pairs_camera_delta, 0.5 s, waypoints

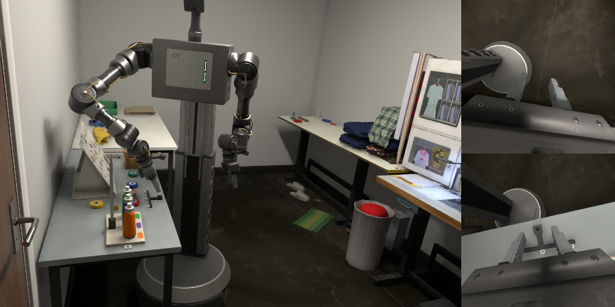R -339 154 1631, 32 85 42, 31 32 -89, 52. L 14 141 1678, 12 92 37, 27 33 -91, 46. Base. Camera 750, 9 -95 -31

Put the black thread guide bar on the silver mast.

R: position x=+5 y=+44 z=+21 rotation rx=+0.1 ry=-0.5 rz=-0.2 grip=-10 | L: position x=+0 y=+0 z=+0 | base forward=+0 left=+0 turn_left=+0.0
